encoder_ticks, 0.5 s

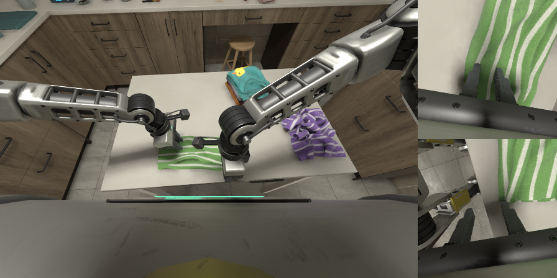R joints 91 19 -121 128 -98 63 15, 220 -58 899, -17 -1 -99, 98 5 -17, 46. L joints 75 46 -110 117 -111 53 -11, 338 112 858, 1 -27 -96, -100 -5 0, 24. Torso joints 479. Base. Head 0 62. Camera 104 0 1333, 47 0 -88, 0 -100 0
3088,2265,673,3502,930,2760,2215,46,2904,2573,799,3384,781,2654,1924,24,479,0,0,2048,2047,2754

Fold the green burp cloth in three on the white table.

3102,2318,676,3407,937,2720,2075,32,2905,2573,800,3384,784,2655,1923,24,478,0,0,2048,2047,2754
